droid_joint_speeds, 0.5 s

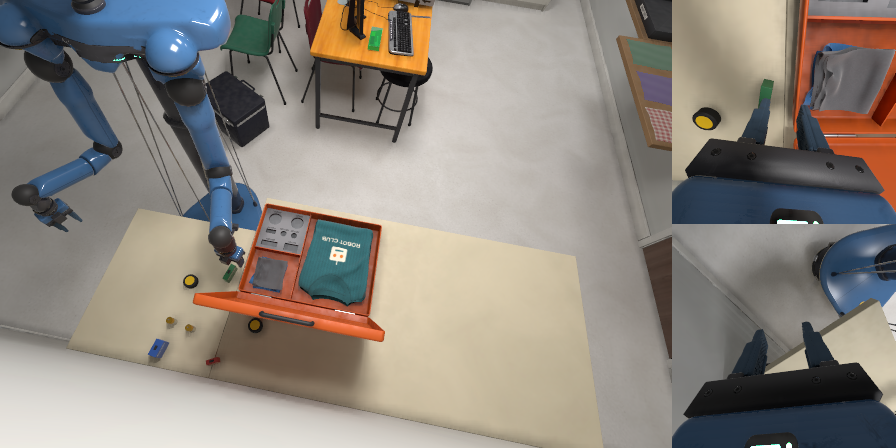R joints 17 0 111 0 -112 -77, 413 -318 139, 0 0 -100, -87 50 0, 50. L joints 23 4 104 0 -106 -33, 435 364 124, 4 2 -100, 17 99 2, 39. Torso joints 779. Base. Camera 794 766 1377, -43 -3 -90, -18 98 5

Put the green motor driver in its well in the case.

[0.00, 0.00, 0.00, 0.00, 0.00, 0.00, 0.47, -0.20, 0.06, -0.32, -0.02, 0.19, 0.10, 0.58, 0.000, 0.000, 0.000, 0.000]
